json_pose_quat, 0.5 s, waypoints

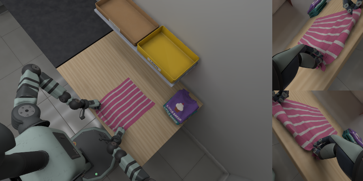R 340 -70 832, -1 15 -99, 96 26 3, 0, tips 15 39 101, 22 48 105, 3 46 104, -10 41 101. L 334 156 832, 0 -14 -99, -96 26 -3, 0, tips 16 -39 102, 23 -45 105, 4 -43 103, -10 -41 102. Base. Camera 331 -172 1963, 26 20 -95, 74 -67 6
{"right": {"position": [0.340, -0.070, 0.832], "rotation": [0.052, -0.604, -0.793, -0.057], "gripper": 0.000, "thumb": [0.015, 0.039, 0.101], "index": [0.022, 0.048, 0.105], "middle": [0.003, 0.046, 0.104], "ring": [-0.010, 0.041, 0.101]}, "left": {"position": [0.334, 0.156, 0.832], "rotation": [0.045, 0.605, -0.793, 0.056], "gripper": 0.000, "thumb": [0.016, -0.039, 0.102], "index": [0.023, -0.045, 0.105], "middle": [0.004, -0.043, 0.103], "ring": [-0.010, -0.041, 0.102]}, "base": [0.000, 0.000, 0.000]}

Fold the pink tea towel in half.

{"right": {"position": [0.344, -0.071, 0.841], "rotation": [0.053, -0.605, -0.793, -0.054], "thumb": [0.016, 0.059, 0.090], "index": [0.016, 0.031, 0.098], "middle": [0.004, 0.040, 0.101], "ring": [-0.010, 0.040, 0.101]}, "left": {"position": [0.337, 0.158, 0.842], "rotation": [0.048, 0.606, -0.792, 0.055], "thumb": [0.017, -0.060, 0.090], "index": [0.017, -0.031, 0.097], "middle": [0.004, -0.039, 0.101], "ring": [-0.010, -0.042, 0.103]}}
